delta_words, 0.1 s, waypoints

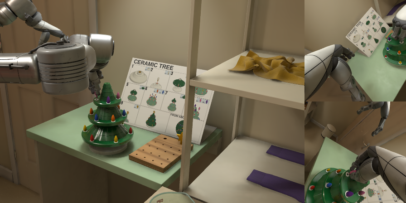R -194 423 1193, 15 96 22, -54 -11 84, 4, tips 17 40 135, 26 60 136, 7 59 135, -11 46 62. L -377 338 1347, 0 100 -1, -83 0 -55, 104, tips 8 17 129, 25 -119 131, 7 -120 132, -12 -121 128. Base. Camera 655, 1 36 93, 100 -2 0

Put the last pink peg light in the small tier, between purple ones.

R left 1 down 4 away 1 tipleft 3 close 3t498507498i498493497m500499499r500500500 L right 0 tipaway 0t500500500r501501500 B500500500
